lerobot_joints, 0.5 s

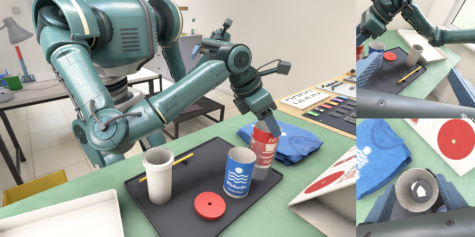R joints 51 18 -46 97 -138 85 15, 556 -27 166, 46 34 -82, 61 -79 1, 64. L joints 5 16 13 140 -87 88 -24, 325 104 287, 22 -96 -20, -96 -25 13, 110. Torso joints 407. Base. Camera 599 -548 435, -46 75 -47, 85 53 0
{"right_j1.pos": 51.4, "right_j2.pos": 17.6, "right_j3.pos": -46.1, "right_j4.pos": 97.1, "right_j5.pos": -138.1, "right_j6.pos": 85.2, "right_j7.pos": 14.7, "right_grip.pos": 58, "left_j1.pos": 5.3, "left_j2.pos": 16.4, "left_j3.pos": 12.5, "left_j4.pos": 139.8, "left_j5.pos": -86.9, "left_j6.pos": 87.8, "left_j7.pos": -23.7, "left_grip.pos": 100, "t1.pos": 407.1, "forward.pos": 0.0, "left.pos": 0.0, "turn_left.pos": 0.0}

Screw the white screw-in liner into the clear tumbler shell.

{"right_j1.pos": 49.1, "right_j2.pos": 18.2, "right_j3.pos": -47.2, "right_j4.pos": 96.5, "right_j5.pos": -139.4, "right_j6.pos": 82.2, "right_j7.pos": 14.3, "right_grip.pos": 71, "left_j1.pos": 5.3, "left_j2.pos": 16.4, "left_j3.pos": 12.5, "left_j4.pos": 139.8, "left_j5.pos": -87.0, "left_j6.pos": 87.8, "left_j7.pos": -23.7, "left_grip.pos": 100, "t1.pos": 407.1, "forward.pos": -0.2, "left.pos": 0.2, "turn_left.pos": 0.0}
